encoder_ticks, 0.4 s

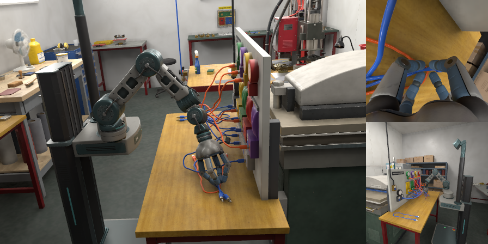R joints 72 -70 38 110 27 11 92, 546 -326 836, 27 -46 -85, -31 -87 38, 20, tips 0 -18 158, 19 0 157, 0 21 157, -19 0 158. Torso joints 581. Base. Camera 522 -1462 1522, -8 93 -36, 100 6 -7
2872,1249,2483,3303,2357,2175,3096,20,0,-18,158,19,0,157,0,21,157,-19,0,158,581,0,0,2048

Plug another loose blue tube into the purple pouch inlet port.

2872,1249,2485,3303,2357,2173,3097,0,0,-9,157,12,0,157,0,15,157,-11,0,157,581,0,0,2048
